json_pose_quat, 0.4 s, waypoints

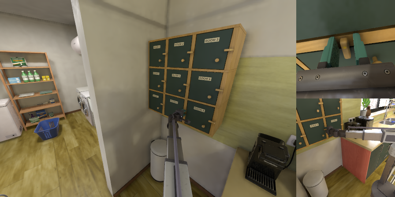R 511 -705 1217, 8 -100 -1, 0 1 -100, 30. Base. Camera 28 111 1671, 73 -59 -34, -63 -78 0
{"arm": {"position": [0.511, -0.705, 1.217], "rotation": [0.026, -0.028, 0.710, -0.703], "gripper": 0.030}, "base": [0.000, 0.000, 0.000]}

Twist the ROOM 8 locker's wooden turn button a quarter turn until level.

{"arm": {"position": [0.507, -0.658, 1.217], "rotation": [0.026, -0.028, 0.709, -0.704]}}
